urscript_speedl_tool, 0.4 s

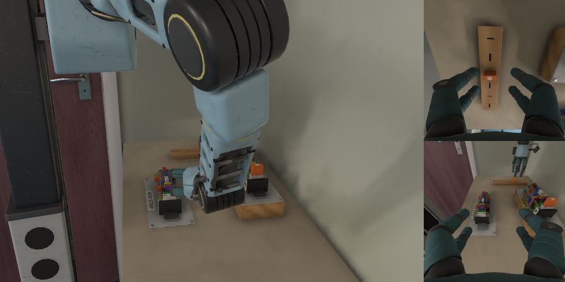R -23 388 711, -20 41 89, 98 0 22, 81, tips 19 -49 131, 19 49 131, -19 49 131, -19 -49 132. L 28 458 1167, -1 100 -1, 23 -1 -97, 52, tips 18 34 131, 19 -34 132, -19 -35 132, -19 34 132. Base. Camera 542, 1 39 92, 100 -3 0

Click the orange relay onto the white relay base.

speedl(in_tool([0.000, 0.000, 0.000, 0.00, 0.00, 0.00]), a=5) # right
rq_move(69) # right
set_thumb([0.000, 0.000, 0.000]) # right
set_index([0.000, 0.000, 0.000]) # right
set_middle([0.000, 0.000, 0.000]) # right
set_ring([0.000, 0.000, 0.000]) # right
speedl(in_tool([0.007, -0.010, 0.036, 0.00, 0.00, 0.01]), a=5) # left
rq_move(136) # left
set_thumb([0.000, 0.000, 0.000]) # left
set_index([0.000, 0.000, 0.000]) # left
set_middle([0.000, 0.000, 0.000]) # left
set_ring([0.000, 0.000, 0.000]) # left
set_base([0.000, 0.000, 0.000])
